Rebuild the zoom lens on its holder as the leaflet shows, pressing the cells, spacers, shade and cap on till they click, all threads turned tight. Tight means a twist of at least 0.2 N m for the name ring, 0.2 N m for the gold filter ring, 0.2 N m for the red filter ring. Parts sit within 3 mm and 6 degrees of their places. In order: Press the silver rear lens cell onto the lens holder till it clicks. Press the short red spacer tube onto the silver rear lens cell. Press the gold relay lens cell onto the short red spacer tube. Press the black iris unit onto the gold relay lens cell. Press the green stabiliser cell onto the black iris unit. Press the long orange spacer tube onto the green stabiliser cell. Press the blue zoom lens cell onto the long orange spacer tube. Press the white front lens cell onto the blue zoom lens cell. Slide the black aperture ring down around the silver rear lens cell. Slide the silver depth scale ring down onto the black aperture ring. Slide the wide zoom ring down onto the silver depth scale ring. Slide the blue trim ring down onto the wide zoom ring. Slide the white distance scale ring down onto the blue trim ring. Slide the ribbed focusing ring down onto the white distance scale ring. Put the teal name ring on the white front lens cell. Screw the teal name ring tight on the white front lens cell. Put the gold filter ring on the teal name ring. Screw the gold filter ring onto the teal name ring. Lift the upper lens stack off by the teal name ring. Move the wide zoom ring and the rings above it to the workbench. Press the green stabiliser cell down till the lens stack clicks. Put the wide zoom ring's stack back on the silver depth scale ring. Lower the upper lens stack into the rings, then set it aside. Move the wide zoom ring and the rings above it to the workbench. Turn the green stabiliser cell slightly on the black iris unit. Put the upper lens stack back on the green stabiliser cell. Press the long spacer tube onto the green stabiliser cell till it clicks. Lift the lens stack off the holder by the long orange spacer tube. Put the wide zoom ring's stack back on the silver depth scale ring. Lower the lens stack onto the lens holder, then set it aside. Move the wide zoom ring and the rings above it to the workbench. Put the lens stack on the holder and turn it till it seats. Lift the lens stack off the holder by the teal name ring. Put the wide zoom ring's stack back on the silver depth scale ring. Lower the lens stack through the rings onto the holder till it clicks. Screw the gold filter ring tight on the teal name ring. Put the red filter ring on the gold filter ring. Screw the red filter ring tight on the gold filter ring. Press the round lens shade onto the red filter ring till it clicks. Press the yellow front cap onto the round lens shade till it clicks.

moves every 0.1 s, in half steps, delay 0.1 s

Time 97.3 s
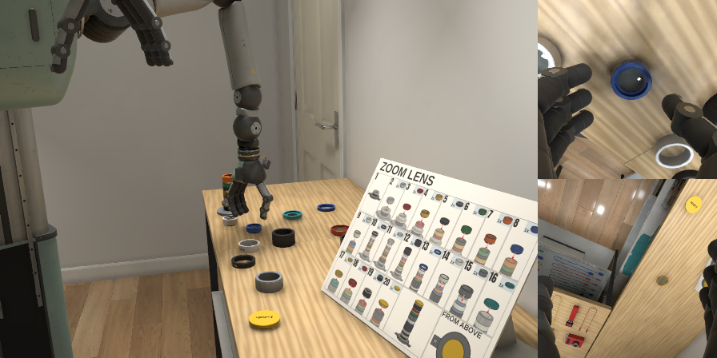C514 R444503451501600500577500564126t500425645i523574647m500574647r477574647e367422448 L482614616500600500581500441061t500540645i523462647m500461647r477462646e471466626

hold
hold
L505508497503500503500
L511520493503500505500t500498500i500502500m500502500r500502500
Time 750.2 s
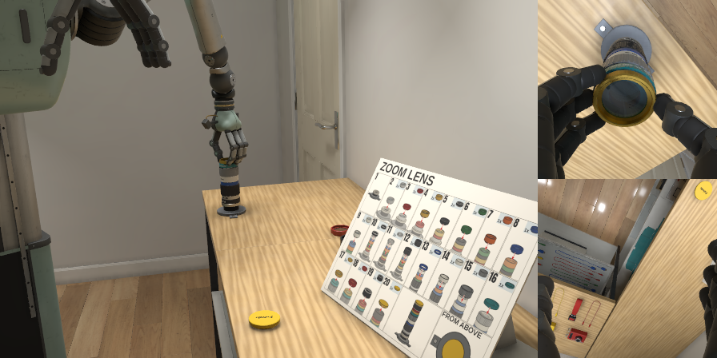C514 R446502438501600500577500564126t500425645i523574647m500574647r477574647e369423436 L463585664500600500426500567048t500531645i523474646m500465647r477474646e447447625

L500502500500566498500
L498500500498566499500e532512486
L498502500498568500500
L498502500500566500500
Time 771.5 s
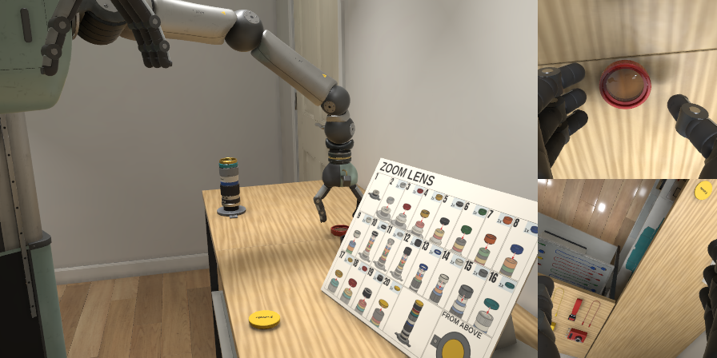C514 R446503438500600500577500564126t500425645i523574647m500574647r477574647e368422435 L540615604500600500400500498070t500545645i523457647m500457646r477457646e481493603

L499500502t500498500i500502500m500502500r500502500
L499522504t500497500i500501500
L499540504t500493500i500503500m500503500r500504500
L497538503t500497500
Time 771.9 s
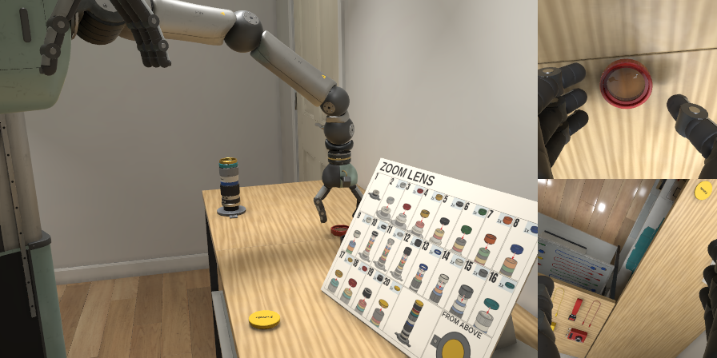C514 R446502438501600500577500564126t500425645i523574647m500574647r477574647e369422435 L540617604500600500400500498069t500544645i523457647m500458646r477458646e481495602

L496524501t500498500i500501500r500501500
L496508501t500493499i500505500m500505500r500504500
Lt500499500i500503500m500503500r500502500
Lt500495500r500503500
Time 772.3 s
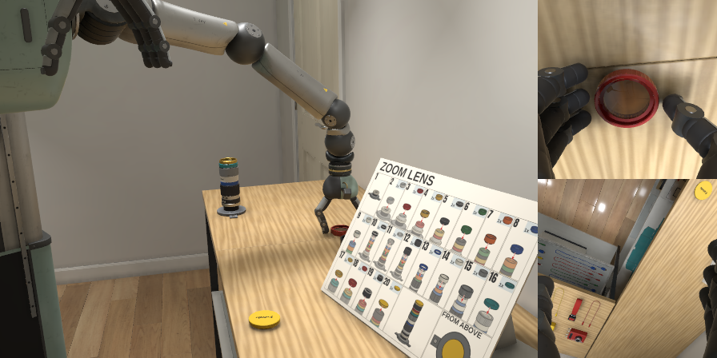C514 R446503438500600500577500564126t500425645i523574647m500574647r477574647e368422435 L541623605500600500400500498063t500540645i523459647m500459646r477460646e482501599

Lt500491499i500505500m500505500r500505500
Lt500499500i500501500m500501500r500501500
Lt500498500i500504500m500504500r500504500
L496498499t500501501i500506500m500506500r500506501
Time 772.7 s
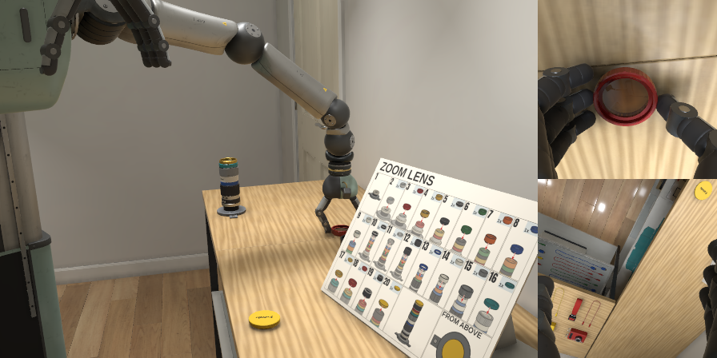C514 R446502438501600500577500564126t500425645i523574647m500574647r477574647e368422435 L540623605500600500400500498053t500534644i523463647m500464646r477464646e482501599

Li500510500m500510500r500509501
Lt500498500i500501500m500501500r500500501
Lt500490498i500501499m500501499r500500499
Lt500484497i500502499m500503499r500502499
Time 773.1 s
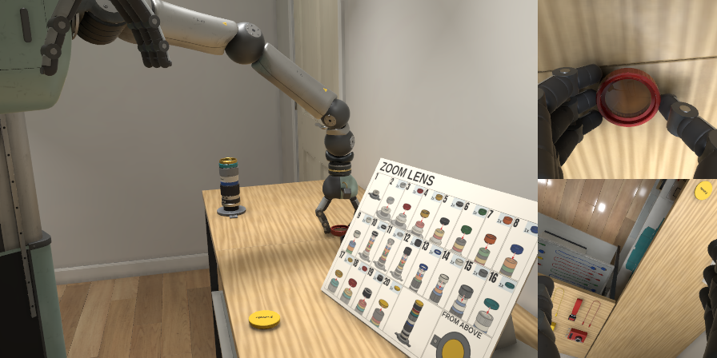C514 R446503438501600500577500564126t500425645i523574647m500574647r477574647e368422435 L541623605500600500400500498050t500535645i523470647m500468647r477471647e482501599

Lt500484497i500504499m500507499
Lt500486497i500506499m500513498r500507499
Lt500487497i500508499m500516498
Lm500518497r500505499
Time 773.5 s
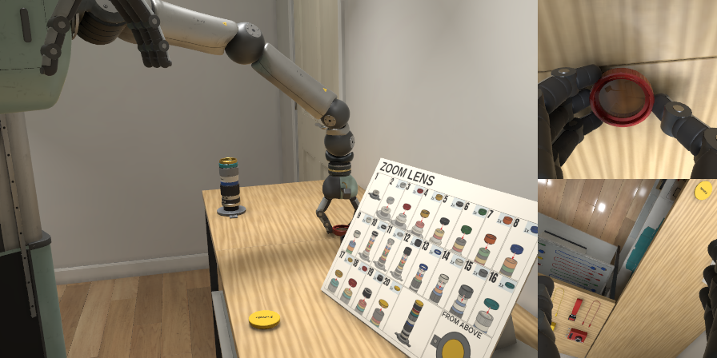C514 R446503438501600500577500564126t500425645i523574647m500574647r477574647e368422435 L540623605500600500400500498048t500529644i523470646m500463647r477472646e482501599

Lt500487497m500517497
L494480501t500486496
L489448505
L471428523500498498500
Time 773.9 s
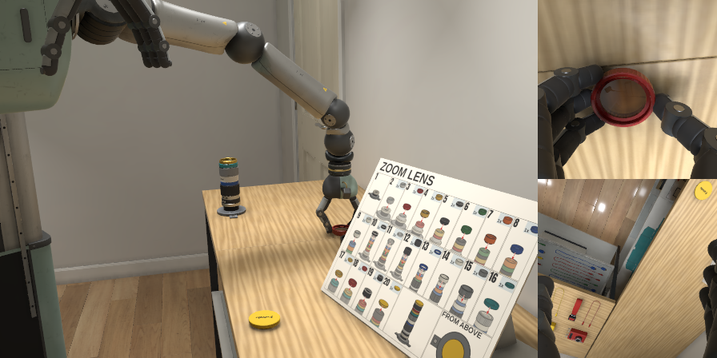C514 R446503438500600500577500564126t500425645i523574647m500574647r477574647e368422435 L540623605500600500400500498047t500530645i523472646m500464647r477474646e482499600

L440430549498494500500
L419436565498492500500
L411442568500492500500e469406532
L412444570500492500500
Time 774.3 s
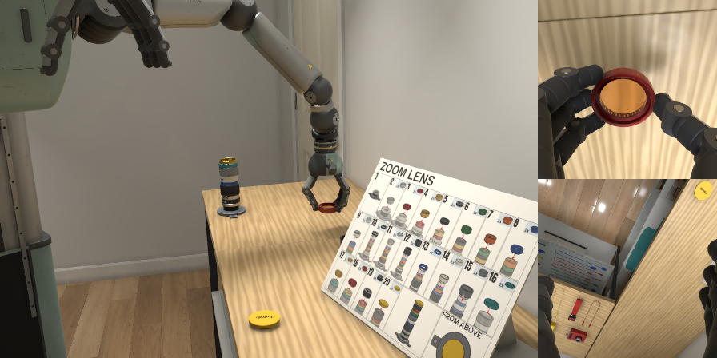C514 R446502438500600500577500564126t500425645i523574647m500574647r477574647e368422435 L530608614501600500400501495047t500530645i523472646m500464647r477474646e477478610

L416446569498492500500
L414446572499492502500
L416446569499492502500
L414446570500492500500
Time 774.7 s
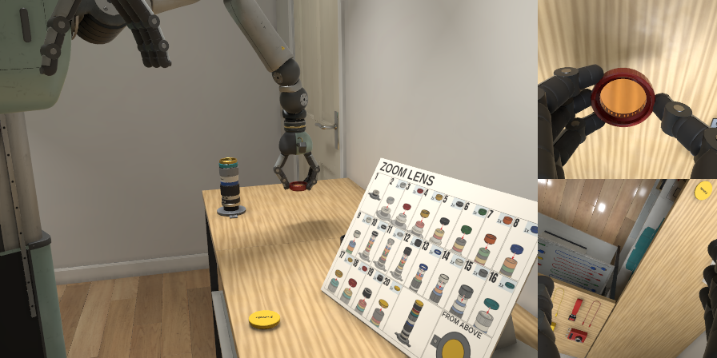C514 R446503438500600500577500564126t500425645i523574647m500574647r477574647e369422435 L512596629501600500401501489047t500530645i523472646m500464647r477474646e469459615

L413446568500492500500
L414446570498492500500
L414446570498492500500
L414446570500492500500
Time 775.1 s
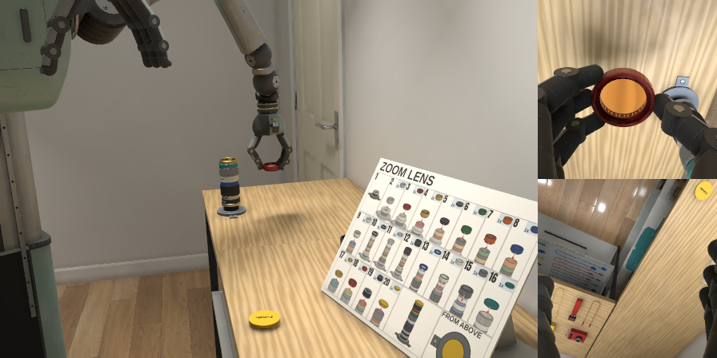C514 R446503438500600500577500564126t500425645i523574647m500574647r477574647e369422435 L493585644501600500401501483047t500530645i523472646m500464647r477474646e459447617

L414448570500492500500
L414454570500492500500
L415466567500492500500
L426480561500492500500
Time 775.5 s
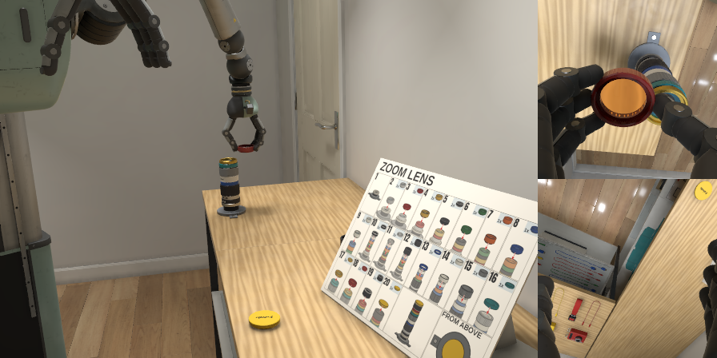C514 R446503438500600500577500564126t500425645i523574647m500574647r477574647e369422435 L475574660501600500403501477047t500530645i523472646m500464647r477474646e448439620

L438490552500494502500
L460496530
L480498513500498500500
hold
